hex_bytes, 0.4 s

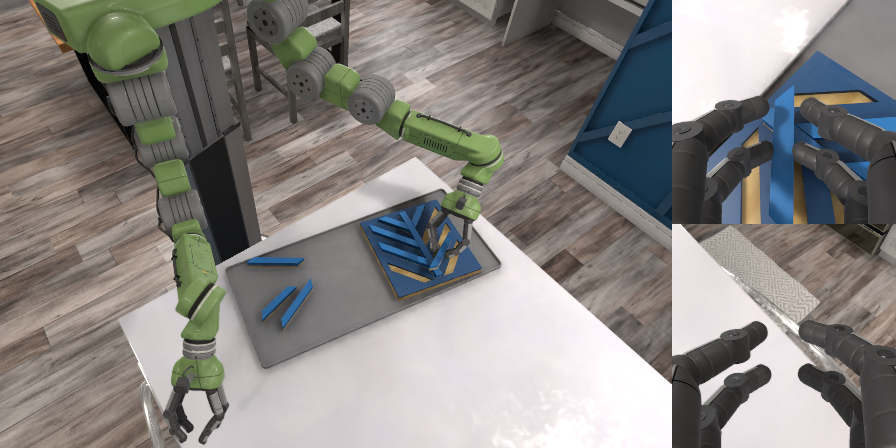R -257 991 253, -6 67 -74, -100 0 8, 22, tips 18 -19 147, 18 19 147, -18 18 146, -18 -18 147. L 271 1017 688, -37 66 -65, -87 -1 49, 21, tips 18 19 146, 18 -19 147, -18 -14 145, -18 13 145. Base. Camera 1108, 1 80 60, 100 -1 0

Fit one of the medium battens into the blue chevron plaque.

7FF7FF7FB800800800D318008008008008008008008008008008008006F76B575F8DD7FF74AD50800800800800800800800800800800800800800800800
